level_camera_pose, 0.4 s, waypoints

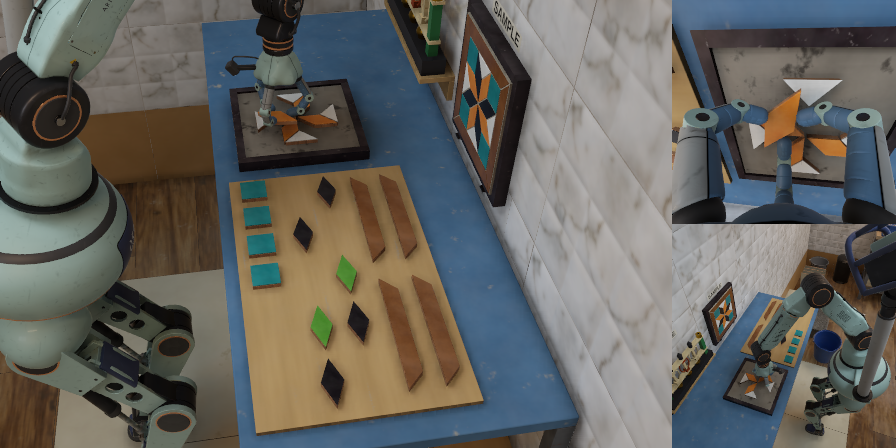R -110 952 1320, -3 99 -10, 35 11 93, 34, tips 0 -28 133, 21 12 132, -21 12 132. Base. Camera 1003, 1 69 73, 100 -1 0
R472738580497599490535511593034t500500500i500500500m500500500 B500500500

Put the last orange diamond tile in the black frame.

R470741592498599490523510597020t500505498i498495498m501495498 B499500500
